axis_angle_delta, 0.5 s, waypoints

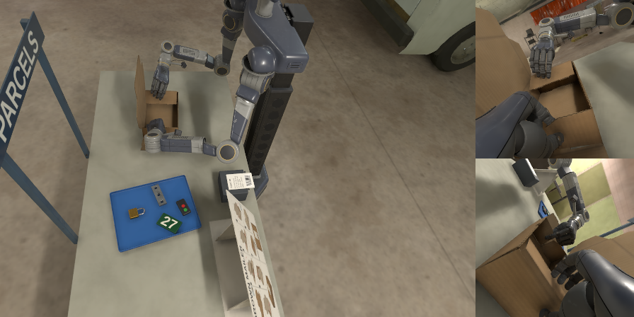R 452 -104 74, 39 35 -85, -9 94 34, 48, tips 15 16 124, 21 81 125, 4 78 125, -12 75 122, -28 77 109. L 436 126 48, -22 -36 -91, -17 93 -33, 0, tips 16 -43 123, 17 -54 125, 6 -45 63, -10 -43 56, -22 -42 51. Base. Camera 407 1045 1117, -22 -55 -80, -97 18 15

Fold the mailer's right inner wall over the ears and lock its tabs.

right position: 0.7 0.0 -2.2; rotation: -0.88 -0.27 -0.39 11.9; gripper: 3.1; thumb: 0.1 0.6 -0.1; index: 0.0 -0.4 0.0; middle: 0.0 0.0 0.0; ring: 0.0 0.0 0.0; little: 0.0 0.0 0.0
left position: -0.1 0.1 -1.0; rotation: 0.06 0.98 0.17 1.2; thumb: 0.1 -0.9 -0.3; index: 0.1 1.0 -0.3; middle: 0.0 0.1 0.0; ring: 0.0 0.0 0.0; little: 0.0 0.0 0.0
base: 0.0 0.0 0.0
